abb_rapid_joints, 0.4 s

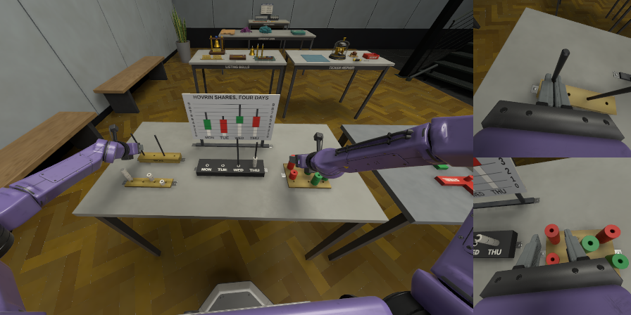R joints 148 29 1 118 10 22 130, 585 -311 106, 74 3 -67, 3 -100 0, 48. L joints 89 58 76 72 64 31 20, 733 424 88, 78 -2 -63, -2 -100 1, 6. Torso joints 712. Base. Head -4 46. Camera 130 -6 609, 69 -5 -72, -8 -100 0
T_ROB_R: MoveAbsJ [148.0,29.4,1.3,118.5,9.7,22.5,129.7], vmax, fine, tool0;
T_ROB_R: g_MoveTo 47.9;
T_ROB_L: MoveAbsJ [89.4,58.0,75.9,72.2,64.3,31.3,20.0], vmax, fine, tool0;
T_ROB_L: g_MoveTo 6.2;
Set_torso [711.6];
Set_base [0.0,0.0,0.0];
Set_head [-4.4,46.1];

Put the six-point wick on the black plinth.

T_ROB_L: MoveAbsJ [94.5,62.7,74.6,88.3,52.0,39.0,30.0], vmax, fine, tool0;
T_ROB_L: g_MoveTo 0.0;
